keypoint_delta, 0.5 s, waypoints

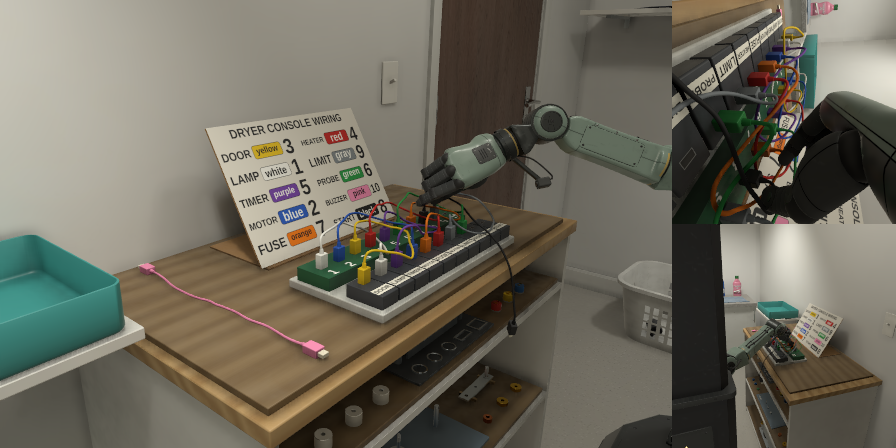R 189 307 1068, -62 64 45, -65 -10 -75, 17, tips 22 31 149, 20 81 150, 8 53 89, -13 48 80. Base. Camera 1267, 0 32 95, 100 0 0

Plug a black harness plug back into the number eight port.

R547438464489486505493480515t498503500i500497500m500500500r500500500 B500500500
